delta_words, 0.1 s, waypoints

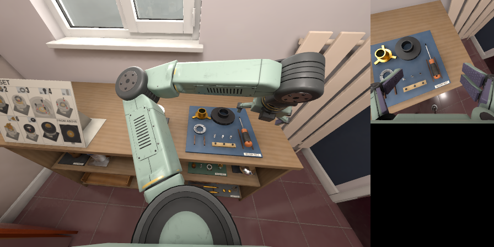R 270 321 333, 26 83 49, 91 -4 -41, 120. Base. Camera 521, 0 74 67, 100 0 0

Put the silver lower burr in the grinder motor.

R left 27 down 11 away 26 tipaway 3 ccw 9 B500500500
